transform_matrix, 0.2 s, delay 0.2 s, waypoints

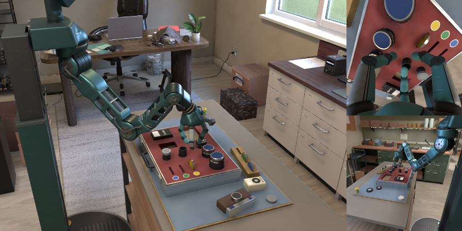R 479 -291 137, 4 -1 -100, -100 -8 -4, 39, tips 0 -28 152, 24 14 152, -24 14 152. Base. Camera 15 -1437 885, 28 85 -45, 95 -32 -1
matrix: 0.075 -0.996 0.042 0.479 -0.997 -0.075 -0.007 -0.291 0.010 -0.041 -0.999 0.137; gripper: 0.039; thumb: 0.000 -0.028 0.152; index: 0.024 0.014 0.152; middle: -0.024 0.014 0.152
base: 0.000 0.000 0.000

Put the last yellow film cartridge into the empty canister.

matrix: 0.118 -0.992 0.042 0.505 -0.993 -0.119 -0.005 -0.244 0.010 -0.041 -0.999 0.134
